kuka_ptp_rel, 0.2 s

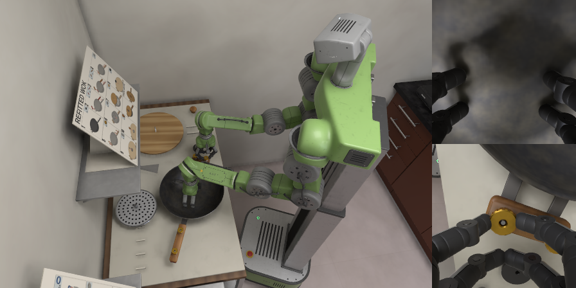R joints -20 -12 70 42 44 -125 36, 488 -48 102, 0 1 -100, 89 46 0, 18, tips 18 -17 146, 18 17 146, -18 6 142, -18 -6 142. L joints -5 -19 81 23 31 -102 133, 489 166 30, 0 1 -100, 13 -99 -1, 70, tips 18 43 147, 18 -43 147, -18 -43 147, -18 44 146. Torso joints 787. Base. Camera 200 825 1327, 16 -61 -78, -96 -29 2

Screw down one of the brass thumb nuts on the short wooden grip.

R: PTP_REL {A1 -0.04, A2 -2.50, A3 3.48, A4 -1.73, A5 -0.88, A6 1.38, A7 15.59}
R: GRIP(3.4)
L: GRIP(71.6)
